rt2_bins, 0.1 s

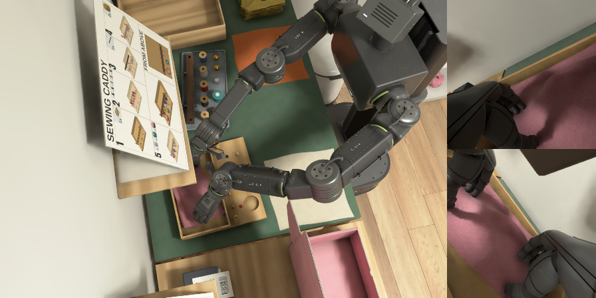R 702 88 21, 3 1 -100, 95 31 3, 40, tips 13 14 104, 18 66 105, 3 66 105, -11 66 102, -23 68 92. L 694 237 21, 3 2 -100, -89 -46 -3, 43, tips 12 -12 104, 17 -67 106, 3 -67 105, -10 -67 102, -23 -69 92. Base. Camera 674 594 1458, -7 -35 -93, -95 30 -4

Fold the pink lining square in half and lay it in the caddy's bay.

0 128 128 128 128 128 128 168 128 132 127 128 126 128 128 126 128 128 128 128 128 128 128 128 128 128 128 128 128 160 128 124 127 128 130 128 128 130 127 128 128 128 128 128 128 128 128 128
